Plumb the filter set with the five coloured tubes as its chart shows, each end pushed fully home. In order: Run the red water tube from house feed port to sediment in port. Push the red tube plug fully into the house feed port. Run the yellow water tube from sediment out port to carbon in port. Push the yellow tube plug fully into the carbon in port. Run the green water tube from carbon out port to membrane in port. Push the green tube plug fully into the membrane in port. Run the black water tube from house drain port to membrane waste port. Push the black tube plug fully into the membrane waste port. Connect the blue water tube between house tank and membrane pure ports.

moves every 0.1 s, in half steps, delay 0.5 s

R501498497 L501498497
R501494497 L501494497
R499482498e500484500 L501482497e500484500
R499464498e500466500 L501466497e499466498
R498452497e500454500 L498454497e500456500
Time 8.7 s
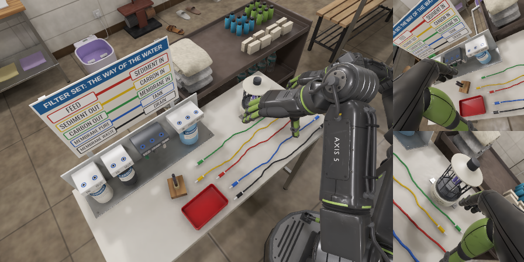C554 R593691422501600500418501557096t515488623i521606624m504606625r487607622l472604602e676680429 L538626343500600499582500443096t515512623i521394624m504394625r487393622l472396602e553617263

R500444496e496454500 L498446497e503454505
R501446497e496456500 L501446497e503456505
R502452499e500456500 L501450497e502456503
R502458499e502458499 L501460497e499458498
R501456497e500458500 L500458496e499458498
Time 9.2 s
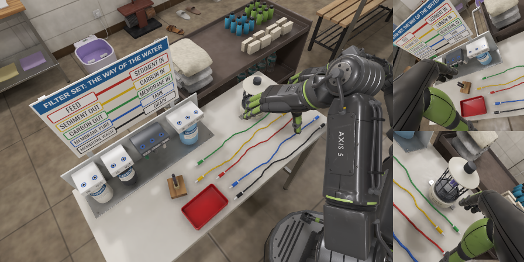C554 R593685422501600499418501557096t515488623i521606624m504606625r487607622l472604602e675674429 L538619343500600499582500443096t515512623i521394624m504394625r487393622l472396602e553611264

R500456496e500458500 L500456496e499458498
R500458496e502458499 L500460496e499458498
R499470498e508462498 L501470497e496460493
R501484497
R501494497
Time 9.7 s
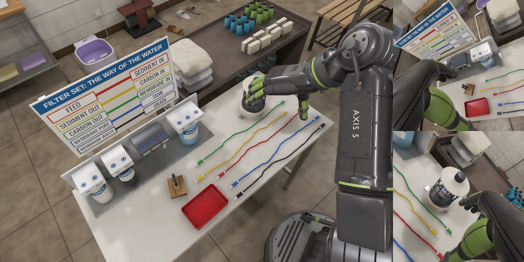C554 R593672422501600499418501557096t515488623i521606624m504606625r487607622l472604602e675663429 L538607343500600499582500443096t515512623i521394624m504394625r487393622l472396602e553599264

hold
hold
hold
hold
B504505498
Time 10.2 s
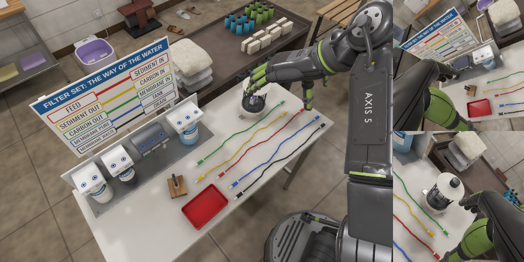C554 R593666422501600499418501557096t515488623i521606624m504606625r487607622l472604602e676655429 L538601343500600499582499443096t515512623i521394624m504394625r487393622l472396602e553591263

B511514494
B519525490
B526535486
B533543483
B537547481
B538549481
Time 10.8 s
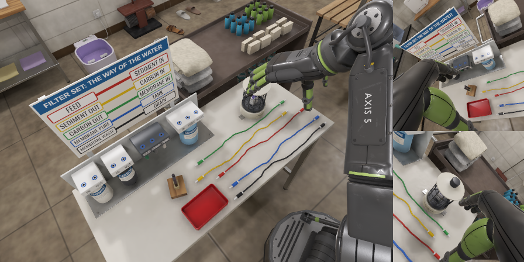C554 R592666422500600499418501557096t515488623i521606624m504606625r487607622l472604602e673655427 L538600343499600499582500443096t515512623i521394624m504394625r487393622l472396602e549592263

B538549481
B535545482
L505496497 B531540484
B525532487
B517523491
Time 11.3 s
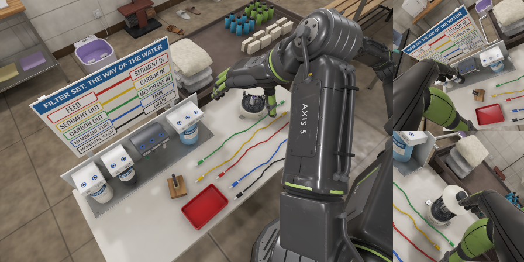C554 R573666416501600500422501562096t515488623i521606624m504606625r487607622l472604602e654655417 L513601340500600499579500438096t515512623i521394624m504394625r487393622l472396602e520592260

B508512495
hold
hold
hold
hold
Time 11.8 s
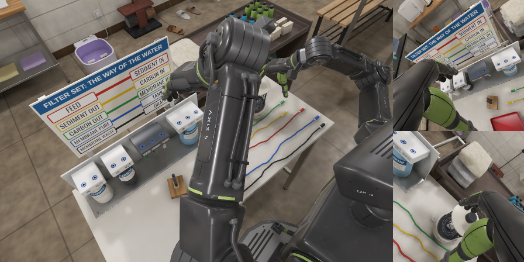C554 R553666412501600500425501567096t515488623i521606624m504606625r487607622l472604602e637655408 L490601340500600499575499434096t515512623i521394624m504394625r487393622l472396602e495591259

hold
hold
hold
hold
hold
